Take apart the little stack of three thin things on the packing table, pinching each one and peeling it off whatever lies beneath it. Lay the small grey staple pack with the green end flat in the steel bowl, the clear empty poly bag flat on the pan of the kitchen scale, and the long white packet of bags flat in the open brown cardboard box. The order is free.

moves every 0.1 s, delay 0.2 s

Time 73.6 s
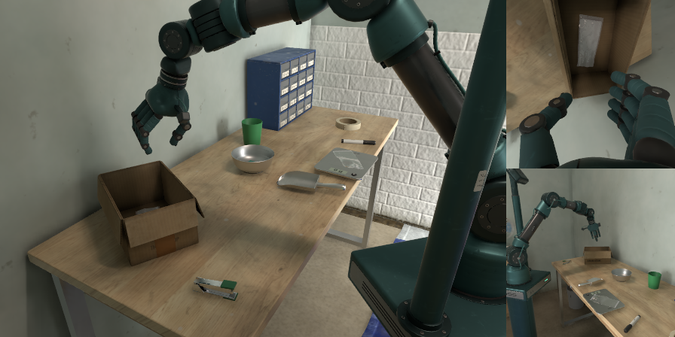C526 R445583458468594512418479447054t500463645i535536647m512535646r488535647l465535647

hold
hold
hold
hold
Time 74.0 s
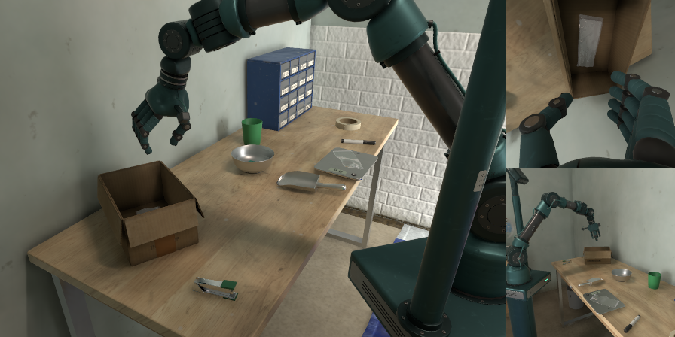C526 R445583458468594512418479447054t500463645i535536647m512535646r488535647l465535647

done
